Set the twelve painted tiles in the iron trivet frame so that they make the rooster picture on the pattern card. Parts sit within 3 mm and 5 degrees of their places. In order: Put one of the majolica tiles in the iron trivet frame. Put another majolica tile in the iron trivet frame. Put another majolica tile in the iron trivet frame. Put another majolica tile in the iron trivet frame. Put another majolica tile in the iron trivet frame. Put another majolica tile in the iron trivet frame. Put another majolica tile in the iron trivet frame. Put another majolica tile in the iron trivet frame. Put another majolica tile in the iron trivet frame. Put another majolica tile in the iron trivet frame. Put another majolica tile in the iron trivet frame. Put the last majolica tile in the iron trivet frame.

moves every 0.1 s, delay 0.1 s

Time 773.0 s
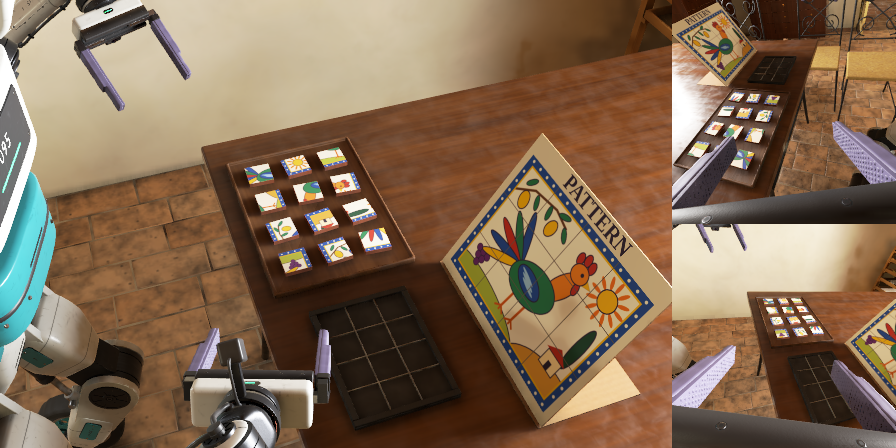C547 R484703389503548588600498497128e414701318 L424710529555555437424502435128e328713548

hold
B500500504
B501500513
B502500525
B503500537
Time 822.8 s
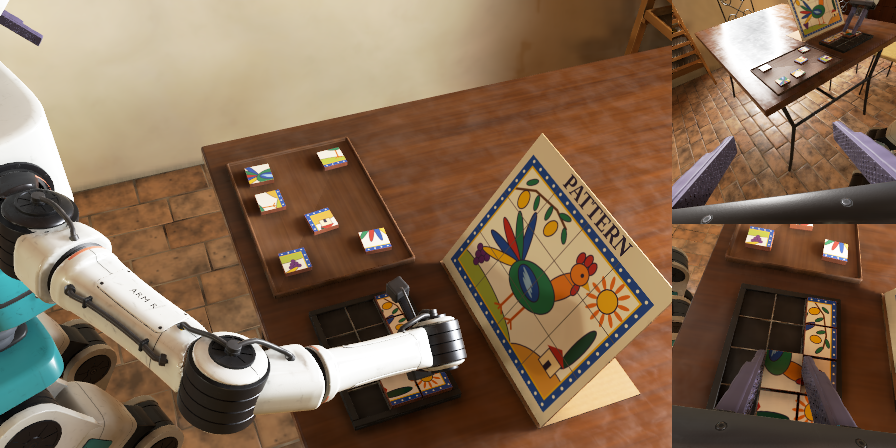C547 R526759422484583554594497533049e475674354 L358710553582555486481502402128e272713507

R499507500
R500505500
R500503500
hold
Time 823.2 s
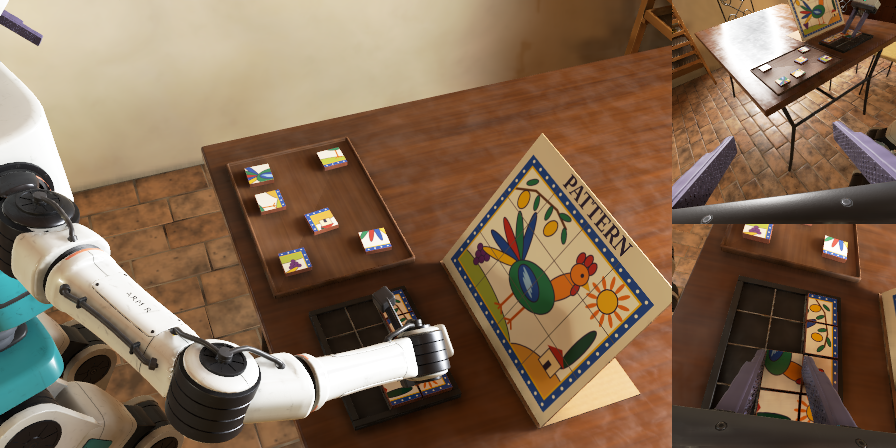C547 R525761422489582556594491532049e473674352 L358710553582555486481502402128e272713507

hold
R500501500500500500510
R500501500500500500509
hold
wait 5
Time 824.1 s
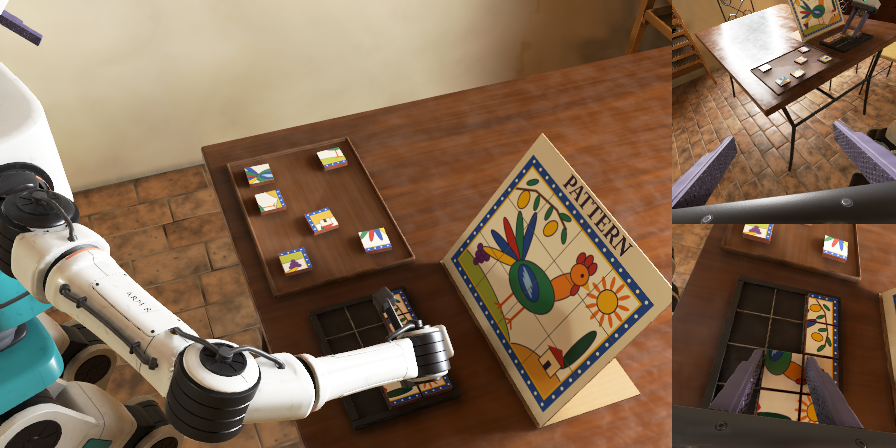C547 R525762422489582556594491532058e473674352 L358710553582555486481502402128e272713507

hold
R500500500
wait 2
R499490502500500500508
R496479507
R487476523
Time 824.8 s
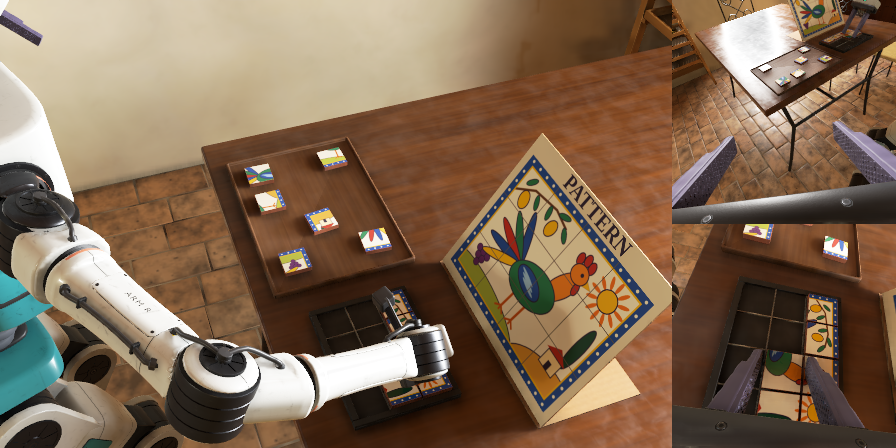C547 R525760422489582556594491532058e473674351 L358710553582555486481502402128e272713507

R479479541499500501500
R474486552
R472491556500499501500
R470494556e516502518
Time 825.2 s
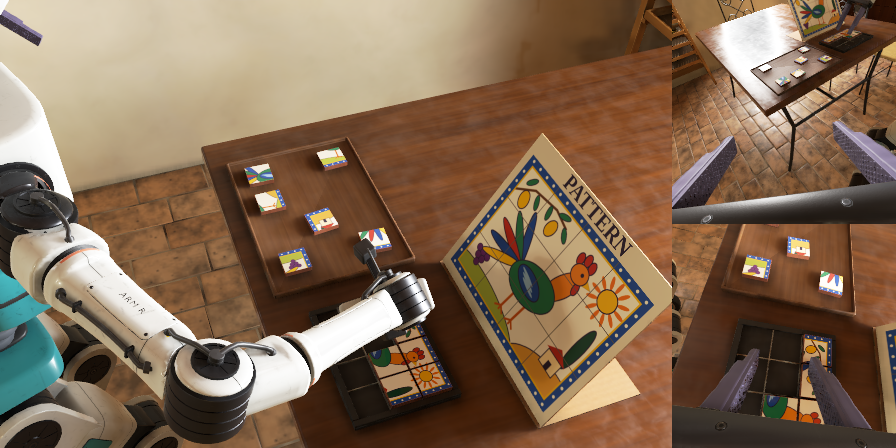C547 R517751438489583555594492532066e473673352 L358710553582555486481502402128e272713507

R470496557500500502500e518501523
R470497557
R470499557500500502500
R470499557
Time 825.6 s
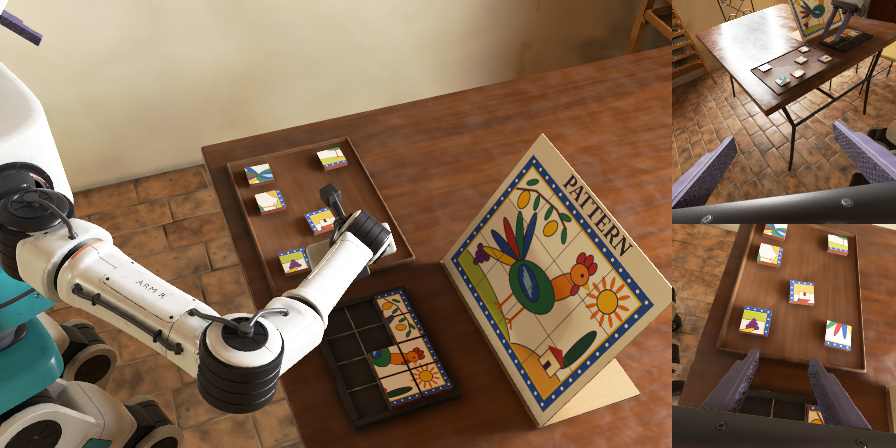C547 R504749463487583554594494533066e480674362 L358710553582555486481502402128e272713507

R470499557500500501500e519502541
R471499557500500501500e518500548
R471500557500500501500
R470501556500500501500
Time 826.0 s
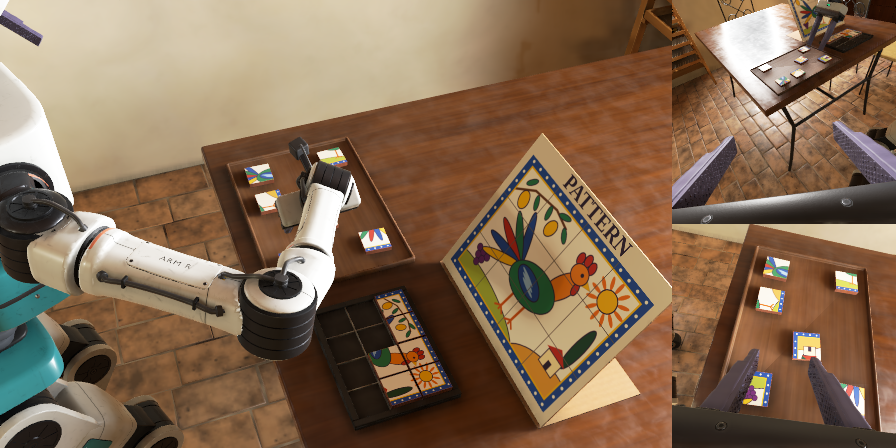C547 R491749489485583554594496533066e489675380 L358710553582555486481502402128e272713507

R470502556500500501500
R471503557500500502500
R471504556e498503557
R472507554500500501500e493503556
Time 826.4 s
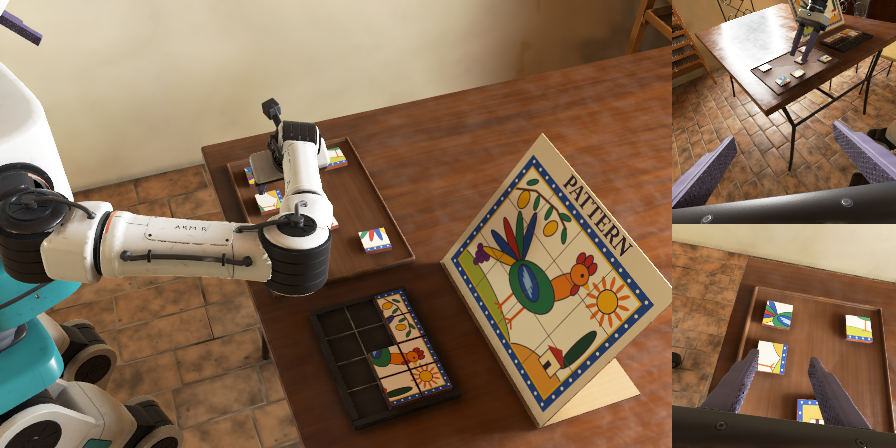C547 R477750514483583553594498534066e492677405 L358710553582555486481502402128e271713507

R475511548
R483517532
R493519515
R499512505
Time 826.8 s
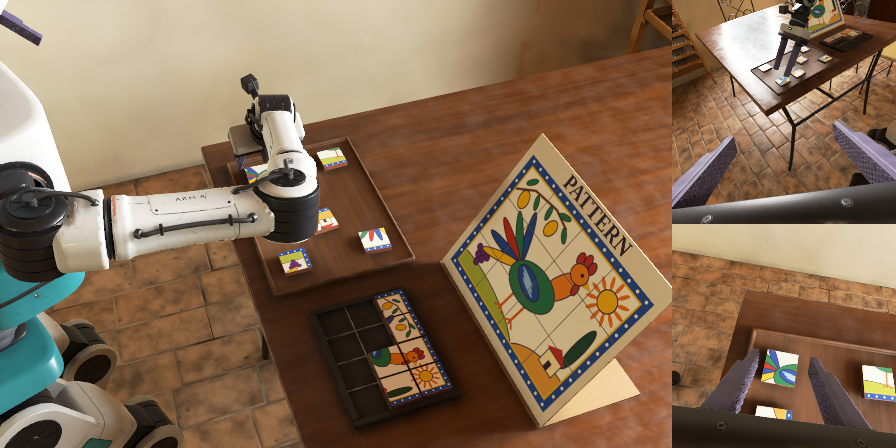C547 R466755534481583552594500534066e488680426 L358710553582555486481502402128e272713507

R500504501
hold
hold
R501500500
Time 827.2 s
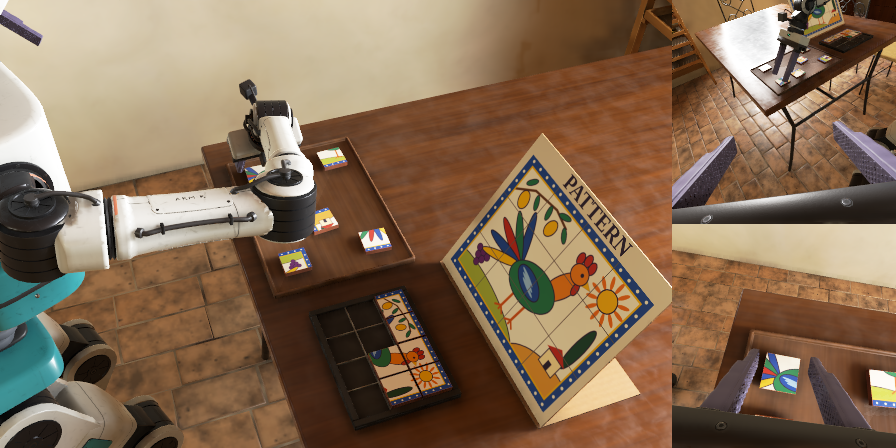C547 R466758535482583553594499534066e488682428 L358710553582555486481502402128e272713507

hold
R500502499500501501500
R500505498500504501500
R500507498500505500500
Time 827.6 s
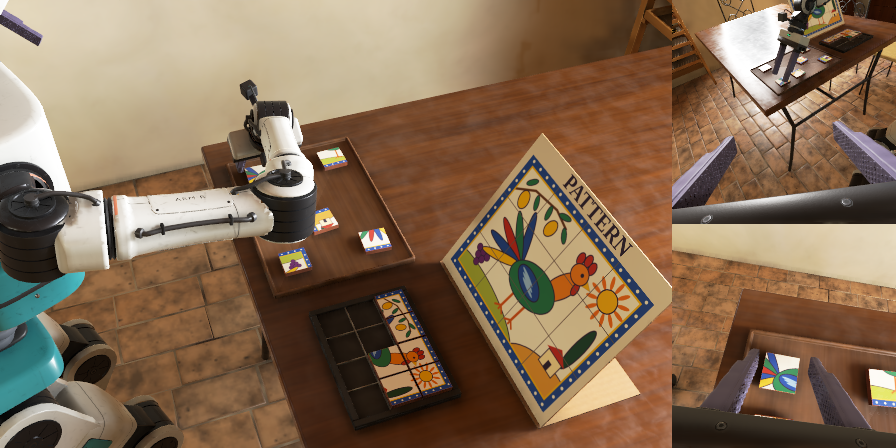C547 R466759535482583553594500533066e488682428 L358710553582555486481502402128e272713507

R499506500
R499506500
R500506500
R500504500
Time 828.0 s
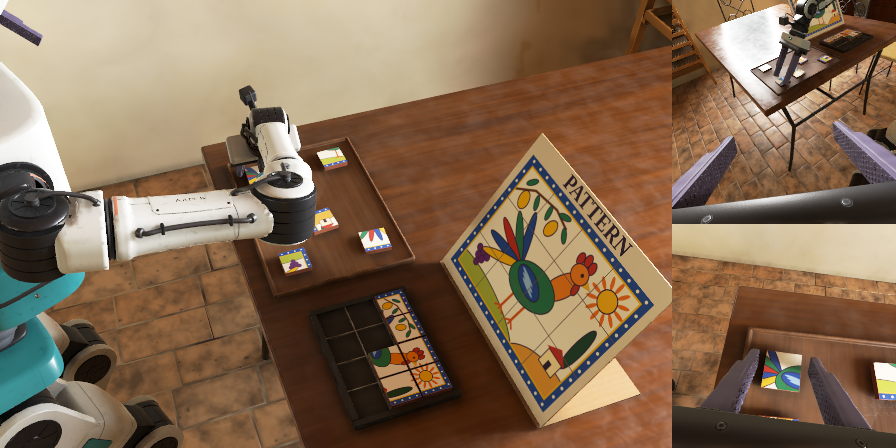C547 R466761535484583554596500529066e488683428 L358710553582555486481502402128e272713507

hold
hold
R500500500500500500474
hold
hold
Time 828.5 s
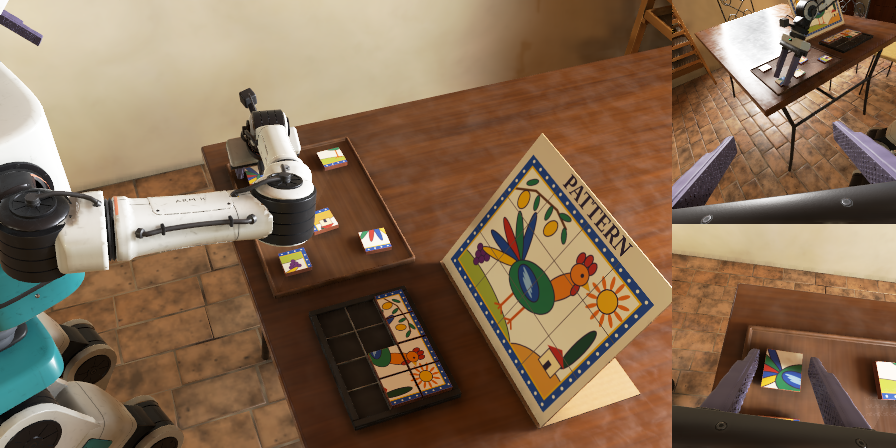C547 R466762535484583554596500529066e487684428 L358710553582555486481502402128e272713507

hold
hold
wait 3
R501489498
R504477494500502500500
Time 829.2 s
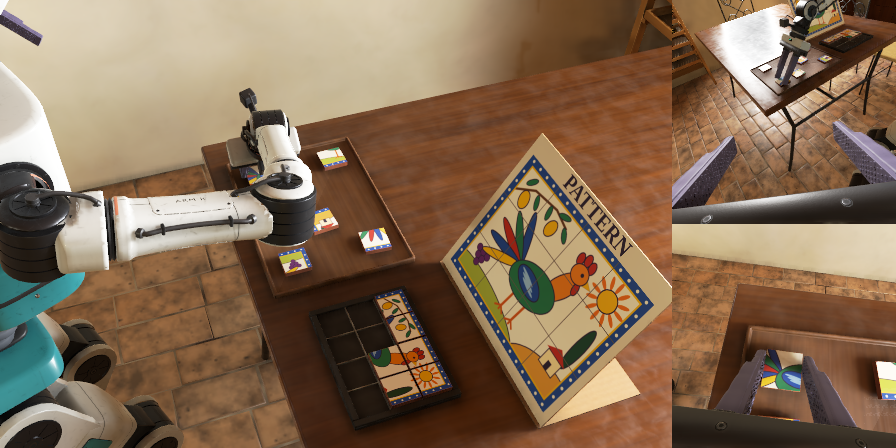C547 R466762535484583554596500529049e487684428 L358710553582555486481502402128e272713507

R514473479500510500500
R523476462500517500500
R529482450500521501500
R532489445500524501500e506487445
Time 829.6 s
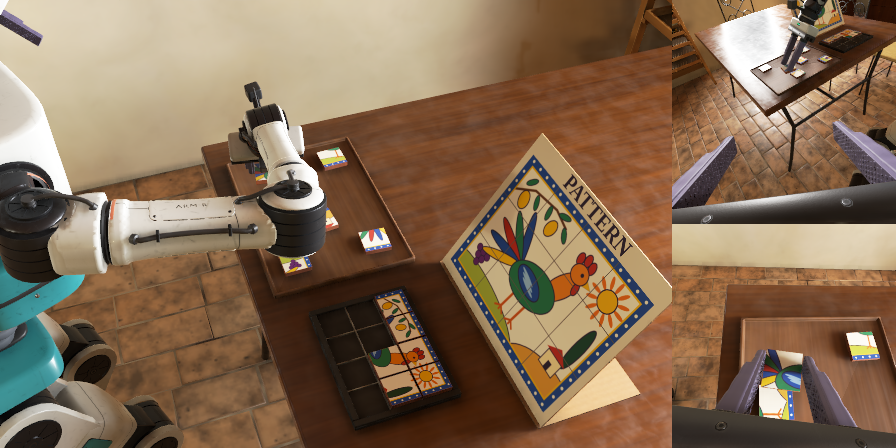C547 R473751523494583556599499511049e491677417 L358710553582555486481502402128e272713507

R534495443499525500500
R534497442499525500500
R534498442500526501500
R534500441499526501500e489500451
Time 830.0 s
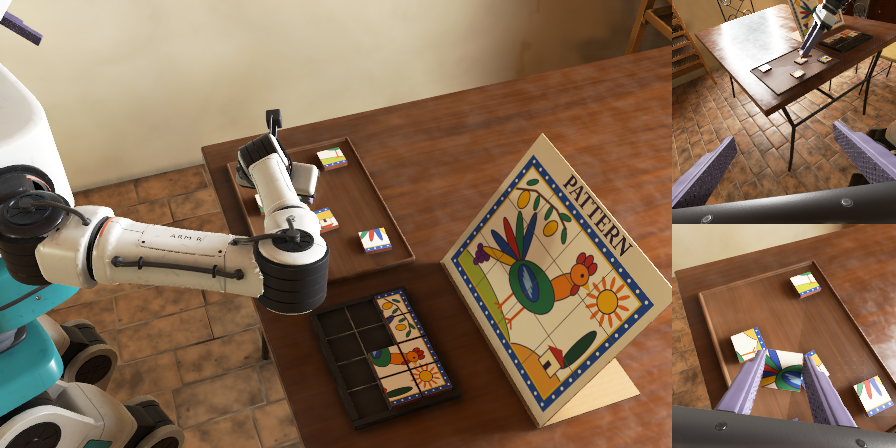C547 R488748498515582554596500473049e492674392 L358710553582555486481502402128e271714508

R534501441499525500500e486499456
R534501441499525500500e484498458
R534502441499526500500e483498461
R534501441500526500500e481497465
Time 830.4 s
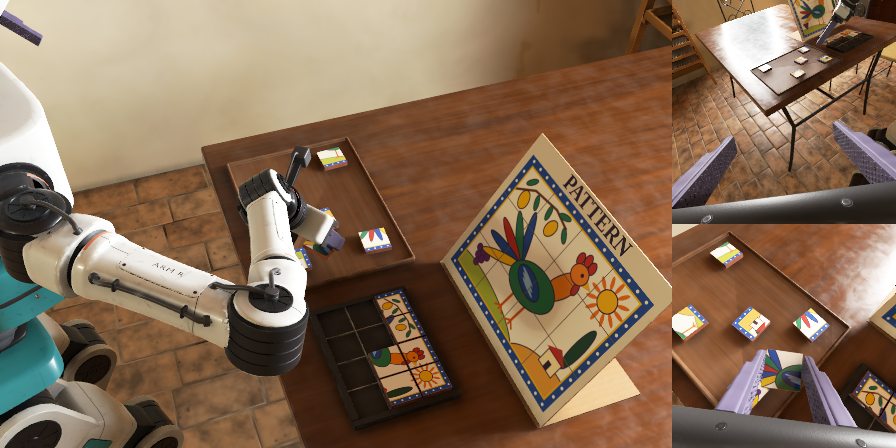C547 R503748472534583545579501439049e486674371 L358710553582555486481502402128e272714507

R534503441500525500500
R533505442499525500500
R532509444499524500500
R528512449499522500500
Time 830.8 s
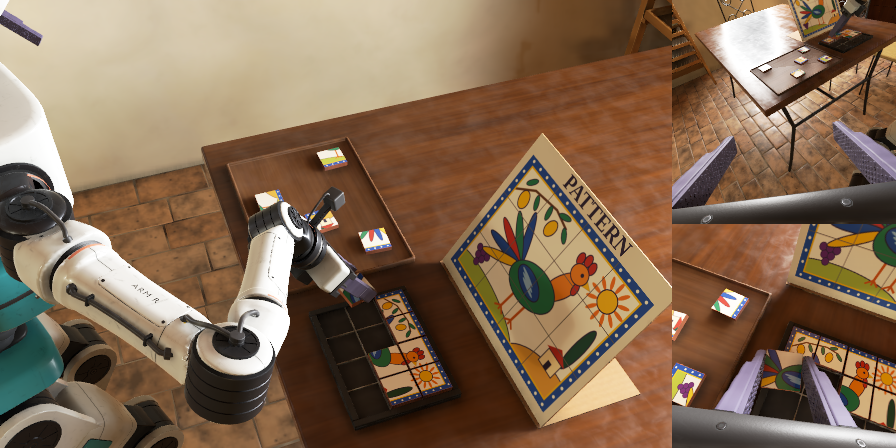C547 R517750446548583528550501413049e477673356 L358710553582555486481502402128e272714507

R518517465500515500500
R509520483500507499500
R503513495499502499500
R500504499
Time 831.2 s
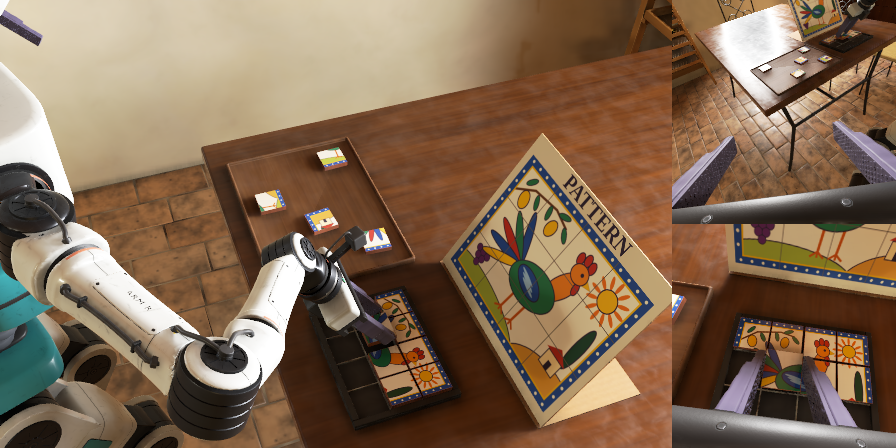C547 R524758433553583519533500406049e473673352 L358710553582555486481502402128e272714507

R500500500
hold
R500501501
R499504501496500499500
R499508501492501498500
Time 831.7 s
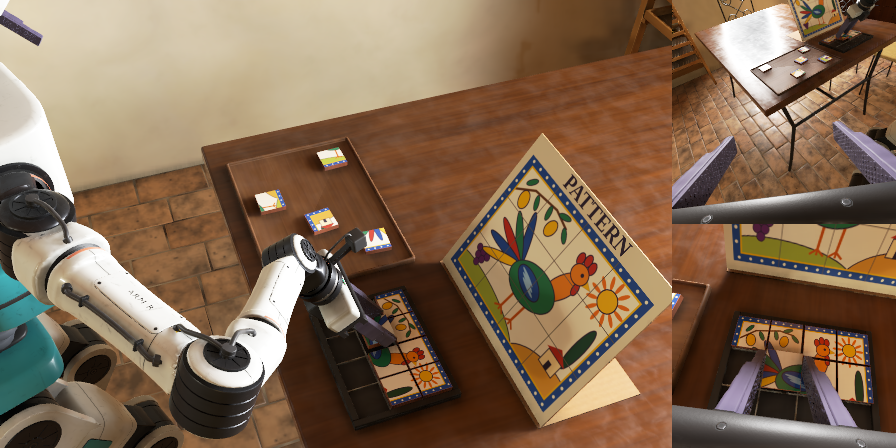C547 R525758433553583518533500406049e474674353 L358710553582555486481502402128e272714507

R499509501494501498500
R500507500
hold
R500501500
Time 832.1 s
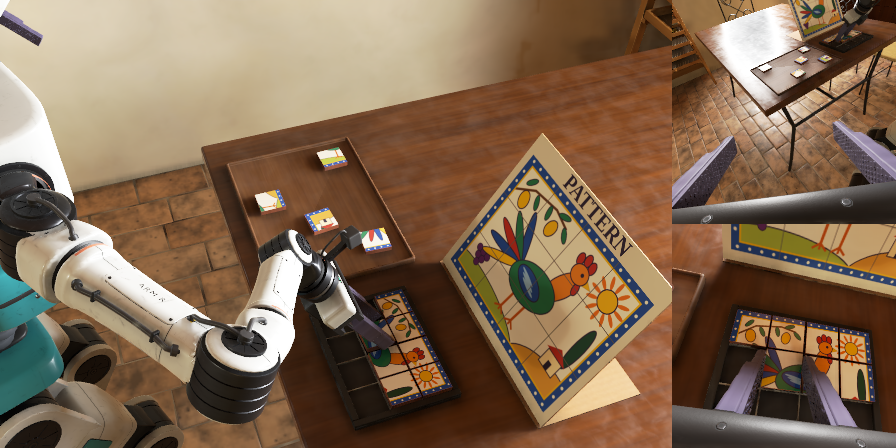C547 R524761433555583511532492406049e478675358 L358710553582555486481502402128e272714507

hold
hold
R500500500500500500510
R500500500500500500509
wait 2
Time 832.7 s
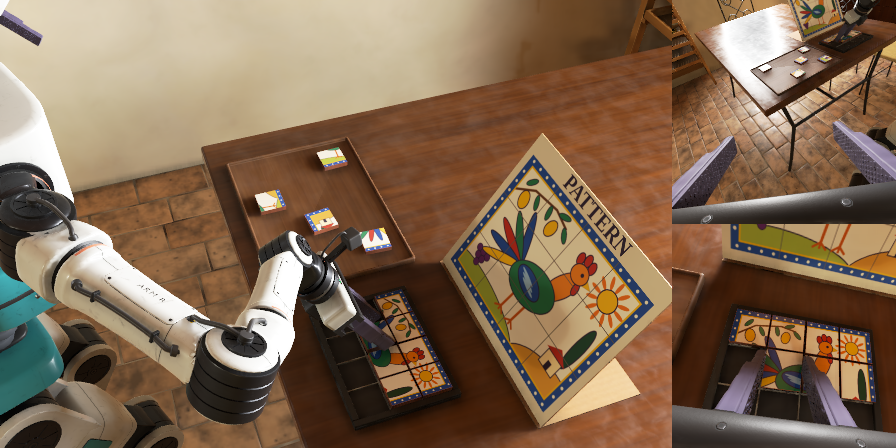C547 R524762433555583512532492406051e478675357 L358710553582555486481502402128e272714507

hold
hold
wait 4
R500490503500498500508
R500480508500493500500
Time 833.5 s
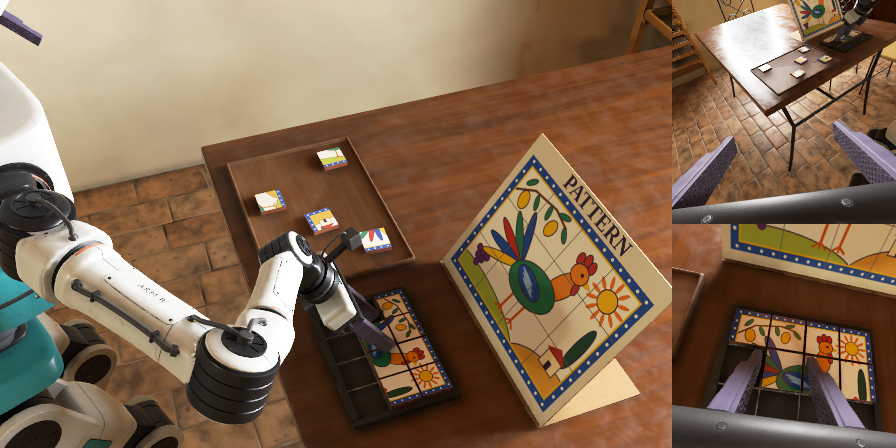C547 R524761433555583512532492406058e478675357 L358710553582555486481502402128e272714507

R500480523501482501500
R500486539502471501500
R500491547502465501500
R499495549501463501500
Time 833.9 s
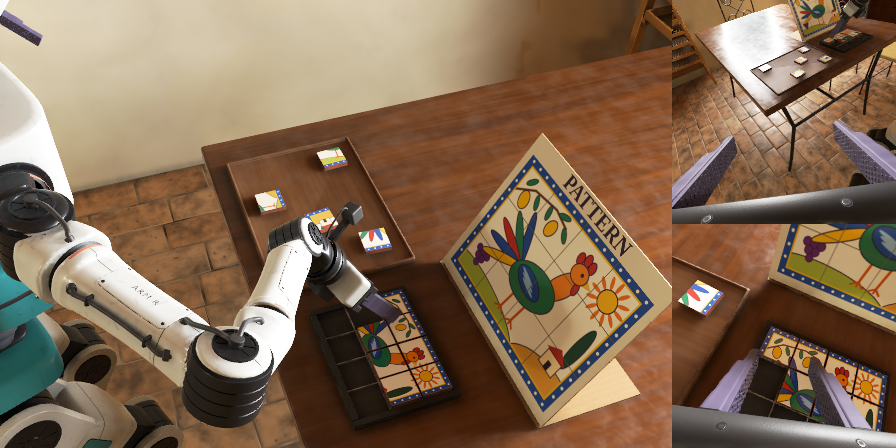C547 R524754446547583530561494421066e476674356 L358710553582555486481502402128e272714507

R499498547501464501500e514497519
R499499544501466502500
R499499542501467502500
R498500542501467501500
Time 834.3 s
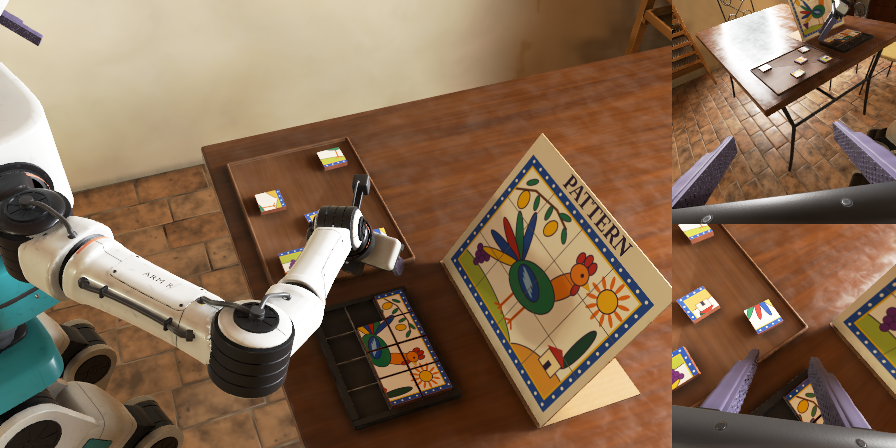C547 R524753466523583550593497463066e482673364 L358710553582555486481502402128e272713507

R498502542500466501500
R498505542500466502500
R497508538501470502500
R497513525501480500500
